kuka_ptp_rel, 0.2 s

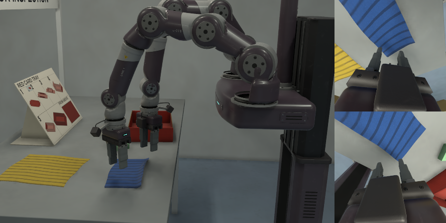R joints -16 37 39 95 -2 8 -29, 387 -99 73, 1 0 -100, 71 -70 1, 46. L joints -16 58 13 85 2 26 -120, 474 69 73, -4 -1 -100, -72 69 3, 46. Torso joints 786. Base. Camera 256 1286 580, 5 -96 -26, -100 -5 1

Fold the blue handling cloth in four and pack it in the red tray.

R: PTP_REL {A1 -1.34, A2 0.51, A3 -0.13, A4 -0.95, A5 -0.45, A6 0.01, A7 8.89}
L: PTP_REL {A1 -0.71, A2 1.48, A3 -0.96, A4 -2.49, A5 0.60, A6 2.31, A7 -6.87}
